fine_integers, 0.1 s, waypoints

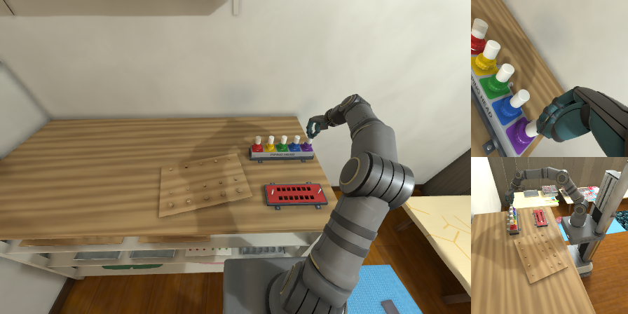R 594 -182 119, 2 0 -100, 96 27 2, 2, tips 13 31 105, 20 45 104, 5 46 104. Base. Camera 18 157 584, 70 -2 -71, -3 -100 0
59425,-18155,11936,18897,24919,134,186,1251,3097,10474,1968,4499,10430,515,4586,10449,0,0,0

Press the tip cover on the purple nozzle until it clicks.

59363,-18196,12846,18949,25022,72,1833,1251,2551,10483,2001,5837,10661,564,5702,10668,8,-18,-8
